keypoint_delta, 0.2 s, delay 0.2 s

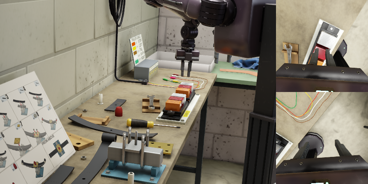R 476 442 2433, 0 100 0, 85 0 53, 79. L 257 478 2213, -1 100 1, 100 1 6, 20. Base. Camera 609, 1 25 97, 100 -5 0

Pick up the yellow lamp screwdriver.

R500500500501500500501500500 L465494490502500503503501494 B500500500
